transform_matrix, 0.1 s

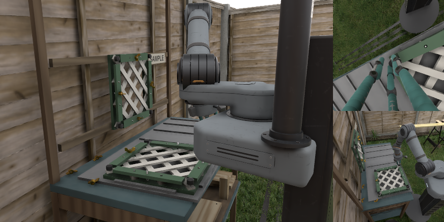R 335 -299 78, -19 -18 -96, -46 88 -8, 27. Base. Camera -196 720 476, 60 -77 -22, -79 -61 -1
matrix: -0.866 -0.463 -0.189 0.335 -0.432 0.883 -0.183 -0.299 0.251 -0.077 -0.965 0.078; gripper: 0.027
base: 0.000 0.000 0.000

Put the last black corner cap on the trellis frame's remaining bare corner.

matrix: -0.866 -0.463 -0.188 0.335 -0.432 0.883 -0.185 -0.298 0.251 -0.079 -0.965 0.072; gripper: 0.021
